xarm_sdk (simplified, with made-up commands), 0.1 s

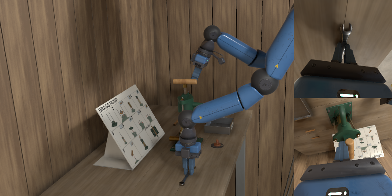R 567 -18 1099, 37 8 -93, -1 100 8, 0. L 520 276 792, 1 -1 -100, -100 3 -1, 13. Base. Camera 140 1584 1497, 37 -89 -27, -93 -37 -6
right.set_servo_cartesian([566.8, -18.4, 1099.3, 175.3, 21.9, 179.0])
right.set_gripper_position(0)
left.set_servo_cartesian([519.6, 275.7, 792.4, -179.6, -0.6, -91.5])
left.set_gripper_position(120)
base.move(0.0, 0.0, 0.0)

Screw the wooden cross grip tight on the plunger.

right.set_servo_cartesian([561.6, -11.0, 1100.0, 175.1, 21.7, 179.2])
right.set_gripper_position(1)
left.set_servo_cartesian([518.8, 276.2, 792.7, -179.5, -0.7, -91.5])
left.set_gripper_position(0)
base.move(-0.1, 0.1, 0.0)
